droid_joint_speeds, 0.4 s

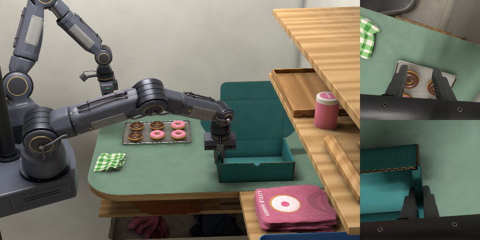R joints 15 68 18 52 -26 56 -61, 666 -218 61, 11 23 -97, -90 44 0, 9. L joints -6 27 -9 116 -25 40 4, 405 231 153, 0 0 -100, 23 97 0, 40. Torso joints 576. Base. Camera -147 -1585 1000, 39 81 -44, 90 -44 -2

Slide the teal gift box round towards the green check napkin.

[-0.29, -0.29, -0.29, 0.78, 0.00, -0.61, 0.97, 0.93, 0.00, 0.00, 0.00, 0.00, 0.00, 0.00, 0.00, 0.64, 0.000, 0.000, 0.000, 0.000]
